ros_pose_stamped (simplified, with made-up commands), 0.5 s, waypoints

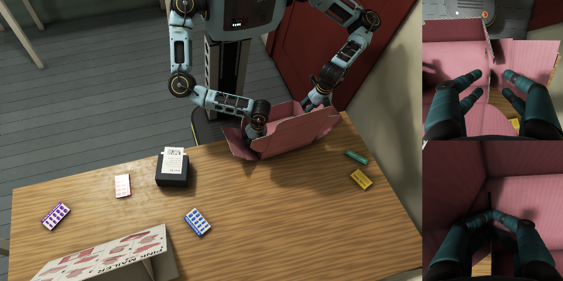R 442 -44 17, 0 0 -100, -4 100 0, 0, tips 19 -5 130, 19 6 130, -19 6 130, -19 -7 130. L 420 206 126, 0 0 -100, -4 100 0, 34, tips 19 25 131, 19 -25 131, -19 -25 131, -19 25 131. Base. Camera 1014 -391 1140, -48 13 -87, 26 97 0
right_pose: {position: {x: 0.4417, y: -0.0442, z: 0.0169}, orientation: {x: -0.018, y: 1.000, z: 0.001, w: 0.002}}
right_gripper: {position: 0.0000}
right_thumb: {thumb_x: 0.0186, thumb_y: -0.0050, thumb_z: 0.1299}
right_index: {index_x: 0.0186, index_y: 0.0056, index_z: 0.1299}
right_middle: {middle_x: -0.0186, middle_y: 0.0065, middle_z: 0.1300}
right_ring: {ring_x: -0.0186, ring_y: -0.0070, ring_z: 0.1301}
left_pose: {position: {x: 0.4197, y: 0.2057, z: 0.1262}, orientation: {x: -0.019, y: 1.000, z: -0.002, w: 0.000}}
left_gripper: {position: 0.0343}
left_thumb: {thumb_x: 0.0188, thumb_y: 0.0253, thumb_z: 0.1311}
left_index: {index_x: 0.0186, index_y: -0.0252, index_z: 0.1308}
left_middle: {middle_x: -0.0186, middle_y: -0.0248, middle_z: 0.1315}
left_ring: {ring_x: -0.0186, ring_y: 0.0251, ring_z: 0.1307}
base: {forward: 0.0000, left: 0.0000, turn_left: 0.000}

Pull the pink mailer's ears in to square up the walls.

right_pose: {position: {x: 0.4422, y: -0.0444, z: 0.0143}, orientation: {x: -0.019, y: 1.000, z: 0.001, w: 0.000}}
right_thumb: {thumb_x: 0.0186, thumb_y: 0.0050, thumb_z: 0.1252}
right_index: {index_x: 0.0186, index_y: -0.0112, index_z: 0.1212}
right_middle: {middle_x: -0.0186, middle_y: -0.0107, middle_z: 0.1215}
right_ring: {ring_x: -0.0186, ring_y: 0.0110, ring_z: 0.1216}
left_pose: {position: {x: 0.4173, y: 0.2041, z: 0.0793}, orientation: {x: -0.033, y: 0.999, z: -0.003, w: 0.000}}
left_gripper: {position: 0.0279}
left_thumb: {thumb_x: 0.0188, thumb_y: 0.0233, thumb_z: 0.1311}
left_index: {index_x: 0.0186, index_y: -0.0232, index_z: 0.1308}
left_middle: {middle_x: -0.0186, middle_y: -0.0227, middle_z: 0.1314}
left_ring: {ring_x: -0.0186, ring_y: 0.0231, ring_z: 0.1307}
